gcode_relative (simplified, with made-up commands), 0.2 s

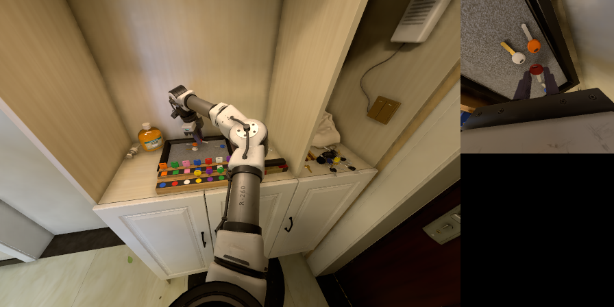R 901 -7 56, 13 -23 -96, 91 -37 21, 25. Base. Head -12 38. Camera 254 -18 458, 77 -17 -61, -21 -98 0

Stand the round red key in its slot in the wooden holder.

G91 G1 X-15.9 Y8.5 Z8.7 A4.6 B-5.2 C-4.2 S0.4
